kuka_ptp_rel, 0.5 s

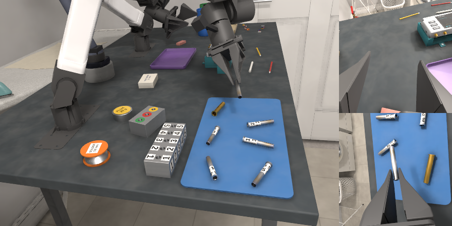R joints 30 28 93 57 129 -56, 443 -232 965, 34 -53 -78, -93 -4 -37, 11. L joints -63 -53 170 34 26 103, 265 325 996, 89 -22 -39, -35 -90 -28, 75. Camera 447 -806 1204, -23 85 -48, 97 21 -10

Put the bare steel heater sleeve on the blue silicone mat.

R: PTP_REL {A1 0.00, A2 4.90, A3 -3.44, A4 2.03, A5 -2.25, A6 -18.80}
R: GRIP(9.5)
